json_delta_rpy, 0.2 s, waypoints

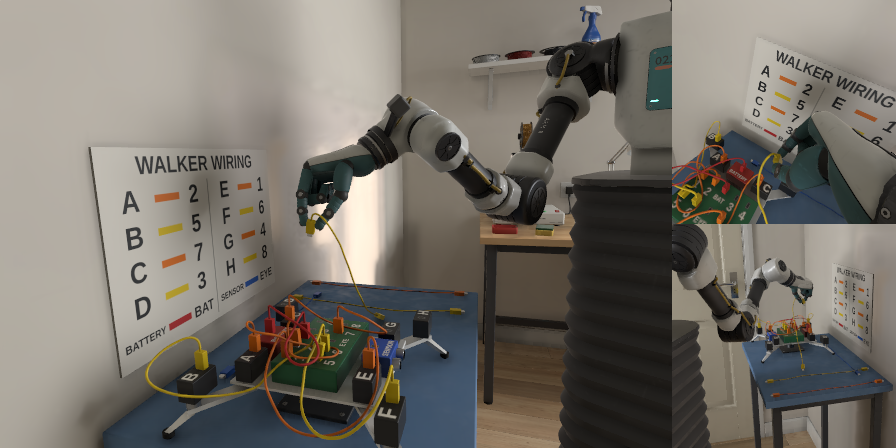R 642 -352 234, 45 2 -89, 57 -78 27, 2, tips 15 35 124, 16 59 126, 7 45 64, -10 43 57, -22 41 52. Base. Camera 1026 111 324, -67 -72 -16, -73 69 -4

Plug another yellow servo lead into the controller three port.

{"arm": {"position": {"x": 22.9, "y": 31.1, "z": -29.5}, "rotation": {"roll": 7.7, "pitch": -1.6, "yaw": -5.6}, "grip": 0.00, "thumb": {"thumb_x": 1.0, "thumb_y": 8.1, "thumb_z": -2.2}, "index": {"index_x": 1.3, "index_y": -8.1, "index_z": -3.2}, "middle": {"middle_x": 0.0, "middle_y": 0.0, "middle_z": 0.2}, "ring": {"ring_x": -0.1, "ring_y": 0.0, "ring_z": 0.1}, "little": {"little_x": 0.6, "little_y": -0.5, "little_z": -0.4}}, "base": {"forward": 0.0, "left": -0.2, "turn_left": 0.0}}
